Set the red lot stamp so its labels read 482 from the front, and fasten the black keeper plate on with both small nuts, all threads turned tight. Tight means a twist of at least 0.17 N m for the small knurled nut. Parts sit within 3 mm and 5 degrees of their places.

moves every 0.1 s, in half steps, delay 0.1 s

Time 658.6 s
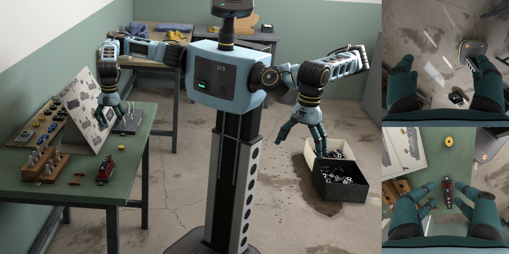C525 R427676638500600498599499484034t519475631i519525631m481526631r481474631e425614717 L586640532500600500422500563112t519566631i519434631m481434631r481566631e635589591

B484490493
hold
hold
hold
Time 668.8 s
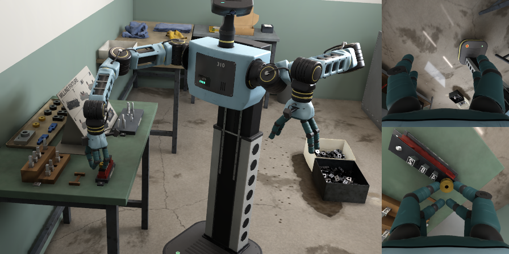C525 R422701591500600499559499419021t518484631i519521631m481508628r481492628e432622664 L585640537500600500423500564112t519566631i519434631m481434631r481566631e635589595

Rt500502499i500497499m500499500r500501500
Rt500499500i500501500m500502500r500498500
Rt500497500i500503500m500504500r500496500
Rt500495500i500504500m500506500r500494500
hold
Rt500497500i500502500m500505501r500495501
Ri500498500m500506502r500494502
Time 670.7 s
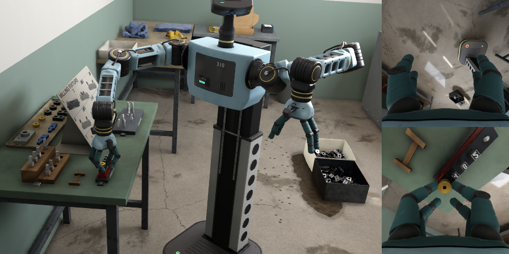C525 R429701590499600500578500562021t518480631i519518631m481516631r481484631e433623663 L585640537500600500423500564112t519566631i519434631m481434631r481566631e635589595

R479498496499644498500t500521490i500472485m500475486r500525486
R476498501498650501500t500521491i500472486m500483491r500517490
R476496505498652501500t500515495i500479491m500489495r500511495
R477496513498652501500t500505499i500492498m500496499r500503499
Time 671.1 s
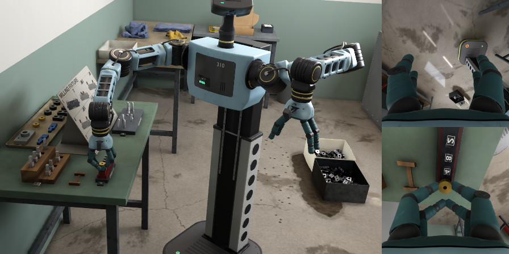C525 R425701589500600500597500474018t518483630i519517631m481506626r481495626e433622662 L585640537500600500423500564112t519566631i519434631m481434631r481566631e635589595

R481498515500636500500t500498500i500501500m500501500r500499500
R492498509500552500500t500496500i500503500m500503500r500497500
R504498499500456500500t500496500i500503499m500504500r500497500
R515500493500384500500
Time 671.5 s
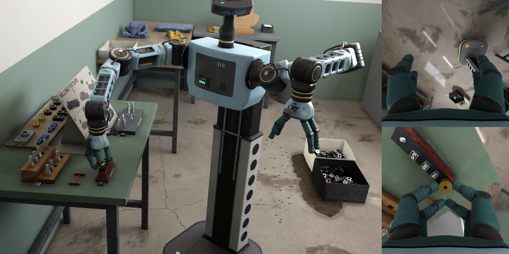C525 R423701590500600500577500436025t518479631i519520631m481509627r481492627e433622663 L585640537500600500423500564112t519566631i519434631m481434631r481566631e635589595

R522500493500356500500t501500500
R524500499500350500500t500501500r500499500
R525498503500348500500t500504500i500496500m500505504r500494504
R523498510500348500500t500504500
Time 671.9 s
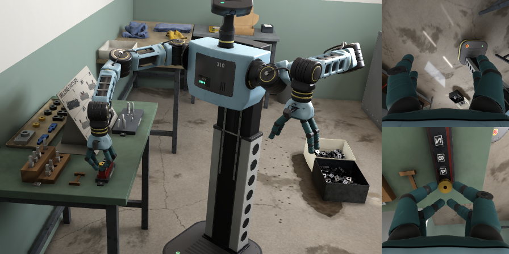C525 R427701589500600500600500506026t518479631i519521631m481511627r481491627e433623662 L585640537500600500423500564112t519566631i519434631m481434631r481566631e635589595

R520498513500364500500t500502500
R509500508500448500500t501500500i500501500m500503501r500497501e500492500
R494500499500544500500t500510497i500487495m500488495r500512495e506498491
R484500495500618500500t500518492i500474488m500476487r500525487
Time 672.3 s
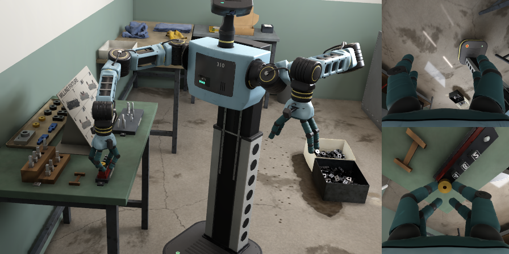C525 R429701590500600500578500562023t519480631i519519631m481515631r481486631e433622663 L585640537500600500423500564112t519566631i519434631m481434631r481566631e635589595

R479500496500644500500t500518492m500476488
R476498501500650500500t500518492i500474487r500517490
R476498505498652501500t500513495i500480491m500487493r500513493
R477498513498652501500t500504499i500493498m500496498r500504498
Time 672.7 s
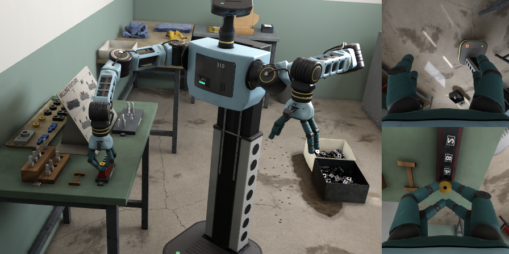C525 R426701589500600500599500485018t519483630i519517630m481506627r481495627e433623662 L585640537500600500423500564112t519566631i519434631m481434631r481566631e635589595

R479498516498644501500t500498500i500501500m500501500r500499500
R485498514500602500500t500496500i500503500m500503500r500497500e498492504
R492498509500554500500m500503500r500497500
hold
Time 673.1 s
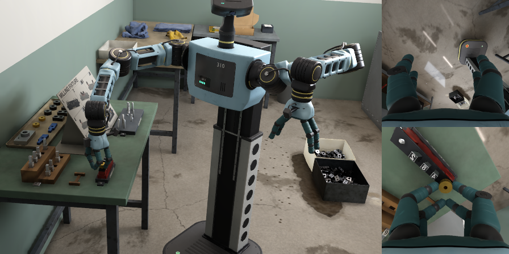C525 R423701591500600500562500421024t518480630i519520631m481508627r481493627e433622663 L585640537500600500423500564112t519566631i519434631m481434631r481566631e635589595

Rt500501500
hold
R501500502500492500500
R508500497500450500500
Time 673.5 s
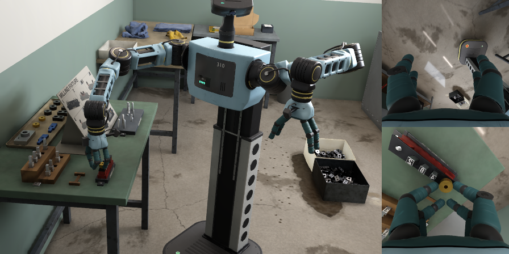C525 R423701591500600500561501421025t518480630i519521630m481510627r481491627e433622663 L585640537500600500423500564112t519566631i519434631m481434631r481566631e635589595

R516500491500402500500
R520498490500366500500
R525498493500352500500t500499500m500506501r500493501
R524498499500350500500
